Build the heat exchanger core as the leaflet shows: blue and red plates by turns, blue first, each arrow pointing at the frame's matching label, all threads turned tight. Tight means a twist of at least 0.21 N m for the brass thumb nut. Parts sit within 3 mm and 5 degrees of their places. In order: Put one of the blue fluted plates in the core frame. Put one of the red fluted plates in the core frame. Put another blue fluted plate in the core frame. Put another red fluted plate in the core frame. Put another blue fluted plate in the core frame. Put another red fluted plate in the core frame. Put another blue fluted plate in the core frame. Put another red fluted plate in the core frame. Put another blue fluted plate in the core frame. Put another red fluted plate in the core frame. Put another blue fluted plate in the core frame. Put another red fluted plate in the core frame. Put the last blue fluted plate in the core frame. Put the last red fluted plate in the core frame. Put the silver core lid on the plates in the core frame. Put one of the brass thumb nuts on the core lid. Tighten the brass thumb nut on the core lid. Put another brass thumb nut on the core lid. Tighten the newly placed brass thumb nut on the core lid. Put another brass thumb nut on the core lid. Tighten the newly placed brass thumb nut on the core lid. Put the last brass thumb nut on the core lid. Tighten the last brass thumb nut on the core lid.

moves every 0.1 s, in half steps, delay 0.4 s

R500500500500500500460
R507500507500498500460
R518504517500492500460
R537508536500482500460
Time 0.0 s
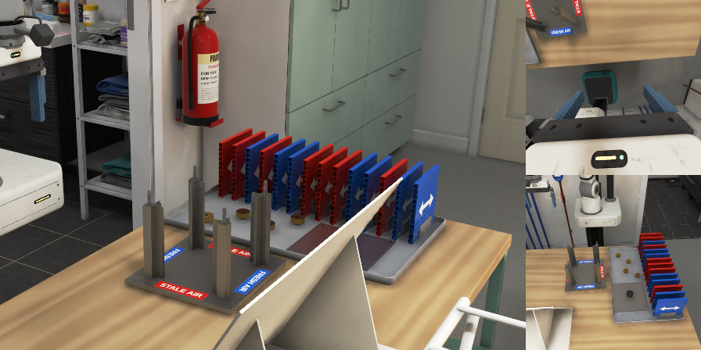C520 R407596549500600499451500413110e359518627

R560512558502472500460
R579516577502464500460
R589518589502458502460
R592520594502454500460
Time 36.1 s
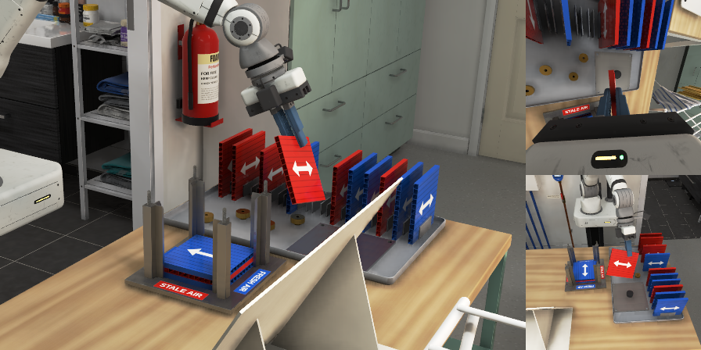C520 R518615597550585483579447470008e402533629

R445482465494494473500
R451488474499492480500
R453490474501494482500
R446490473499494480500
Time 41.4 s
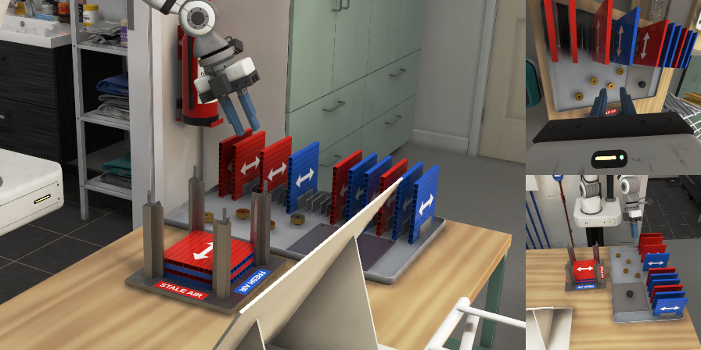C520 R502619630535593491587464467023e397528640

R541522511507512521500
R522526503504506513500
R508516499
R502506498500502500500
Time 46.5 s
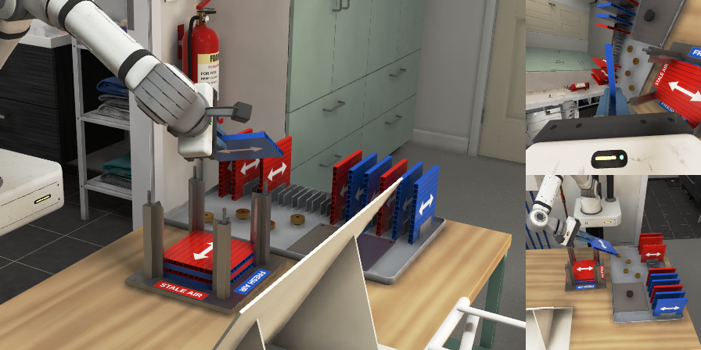C520 R482606570534548581497586450008e400552586

R494508489
hold
hold
R500500502
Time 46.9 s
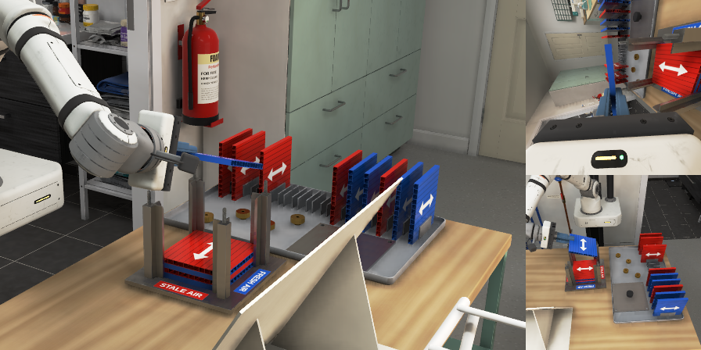C520 R473608556543533584486594470008e396557577

R500502502
R498510502
R497522504
R497536504
R499546506
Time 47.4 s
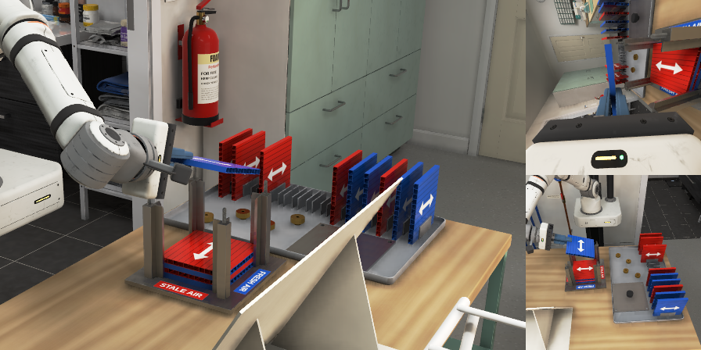C520 R473609556543532584486595471008e396557577

R499552504
R500554502
R498562500
R498572500
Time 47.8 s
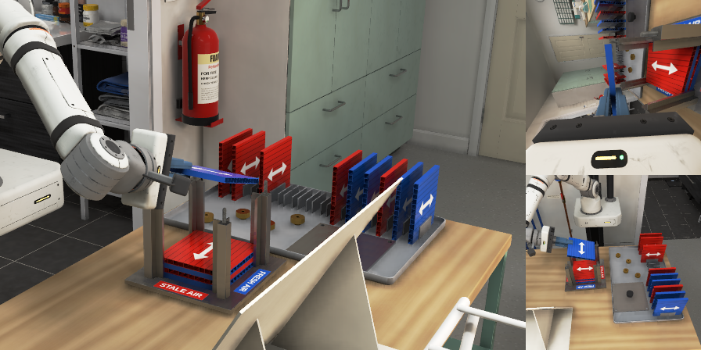C520 R472617557543532584486595471008e397559576

R500576502
R502570502500500502500
R499552504
R500536502500500500515
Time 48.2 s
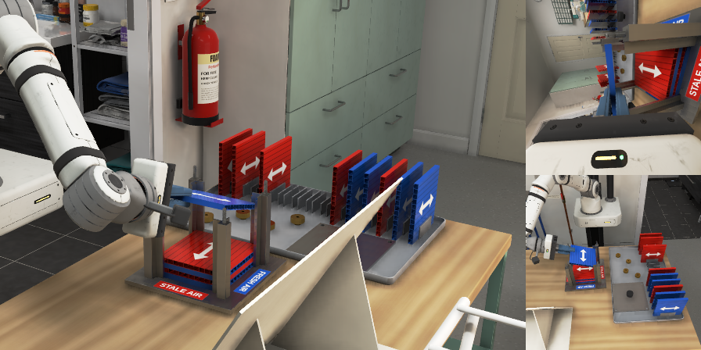C520 R472629557543532584486595471008e399565573

R500518502
hold
hold
hold
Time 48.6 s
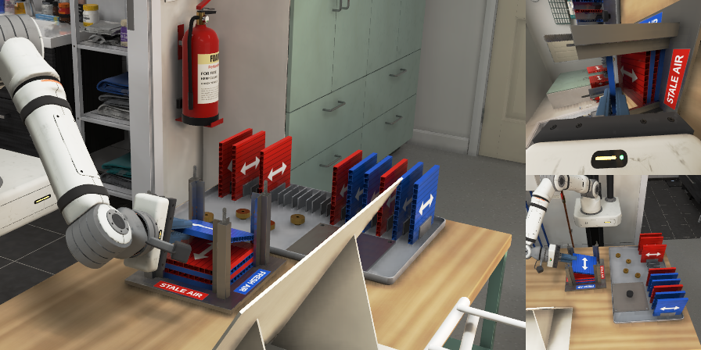C520 R472641557543532584485595471012e401570570

hold
R500512500
R497522495
R491522482
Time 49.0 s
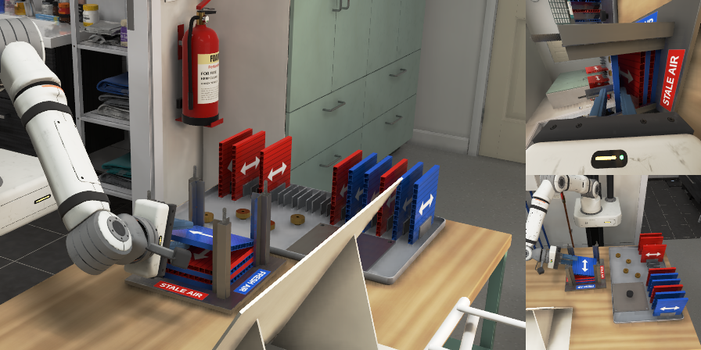C520 R473641557543532584485595471023e401571570

R485510469
R485484467498498498500
R490454472495498495500
R499418482489494490500
R509394491484492487500
